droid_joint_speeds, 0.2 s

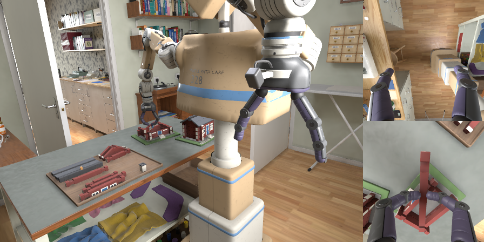R joints 47 123 -126 111 -14 2 131, -55 -589 107, 0 1 -100, 49 -87 0, 10, tips 0 -13 130, 0 13 131. L joints 127 -13 110 84 84 37 -67, 408 391 398, 0 0 -100, 0 -100 0, 126, tips 0 75 146, 0 -74 147. Torso joints 629. Base. Camera 809 569 575, -67 -68 -30, -70 71 -5

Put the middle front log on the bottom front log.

[0.54, 0.28, -0.44, -0.33, -0.14, 0.20, 1.09, 1.00, 0.000, 0.000, 0.000, 0.000, 0.000, 0.000, -0.01, 0.00, 0.00, 0.01, -0.01, -0.01, -0.01, 0.00, 0.000, 0.000, 0.000, 0.000, 0.000, 0.000, 0.005, 0.000, 0.000, 0.00]
